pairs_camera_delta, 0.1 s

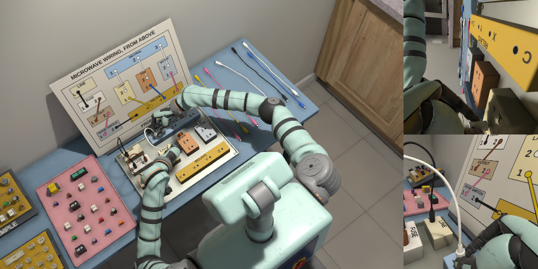R -166 -5 1418, -21 89 40, -94 -30 15, 0, tips 17 32 104, 13 49 105, 5 38 53. L -119 61 1380, -30 -13 95, -73 67 -14, 0, tips 9 -31 103, 13 -49 106, 6 -38 53. Base. Camera 1289, -6 -47 -88

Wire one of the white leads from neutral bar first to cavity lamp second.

R: position x=+0 y=+4 z=+9 rotation rx=+0.0 ry=+0.3 rz=-0.3 thumb thumb_x=-1 thumb_y=+22 thumb_z=-11 index index_x=+5 index_y=-24 index_z=-12 middle middle_x=+0 middle_y=+0 middle_z=+0 | L: position x=-3 y=+3 z=+8 rotation rx=-0.5 ry=+0.0 rz=+0.0 thumb thumb_x=+9 thumb_y=-22 thumb_z=-10 index index_x=+5 index_y=+26 index_z=-13 middle middle_x=+0 middle_y=+0 middle_z=+0
